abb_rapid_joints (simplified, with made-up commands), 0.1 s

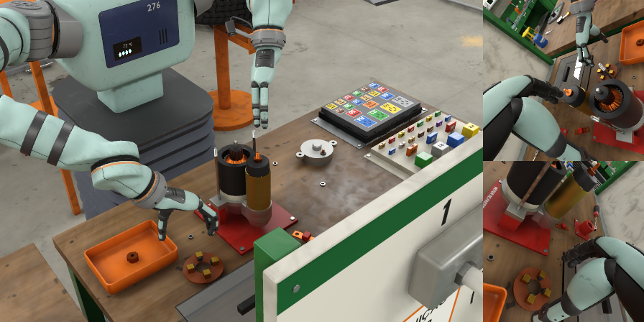R joints 95 68 -107 104 125 -29 -22, 490 -171 101, -1 0 -100, 43 90 0, 74, tips 13 -4 105, 17 83 106, 4 82 105. L joints 133 60 -121 126 84 -32 69, 424 61 233, 2 0 -100, -73 69 -1, 81, tips 13 10 103, 17 -90 104, 3 -89 105. Torso joints 279. Base. Camera 1133 -520 795, -64 48 -60, 62 79 -3
T_ROB_R: MoveAbsJ [95.2,67.8,-107.1,103.5,124.6,-29.3,-21.5], v10, fine, tool0;
T_ROB_R: g_MoveTo 73.9;
T_ROB_R: Set_thumb [13.0,-3.8,104.8];
T_ROB_R: Set_index [17.3,83.2,105.6];
T_ROB_R: Set_middle [3.5,82.4,104.8];
T_ROB_L: MoveAbsJ [133.1,59.6,-120.8,126.2,84.0,-32.2,68.5], v10, fine, tool0;
T_ROB_L: g_MoveTo 80.6;
T_ROB_L: Set_thumb [12.9,10.2,103.0];
T_ROB_L: Set_index [17.5,-89.6,103.9];
T_ROB_L: Set_middle [3.4,-89.5,105.4];
Set_torso [278.6];
Set_base [0.0,0.0,0.0];

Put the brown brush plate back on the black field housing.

T_ROB_R: MoveAbsJ [88.0,62.8,-102.4,96.8,129.2,-31.1,-32.9], v300, fine, tool0;
T_ROB_R: g_MoveTo 74.1;
T_ROB_R: Set_thumb [13.0,-4.3,105.1];
T_ROB_R: Set_index [17.3,83.4,105.5];
T_ROB_R: Set_middle [3.5,82.2,104.9];
T_ROB_L: MoveAbsJ [134.0,68.9,-124.2,127.1,92.7,-32.3,53.9], v400, fine, tool0;
T_ROB_L: Set_thumb [12.8,10.2,103.0];
T_ROB_L: Set_index [17.4,-89.5,103.9];
T_ROB_L: Set_middle [3.5,-89.8,105.3];
Set_base [0.0,0.1,0.0];
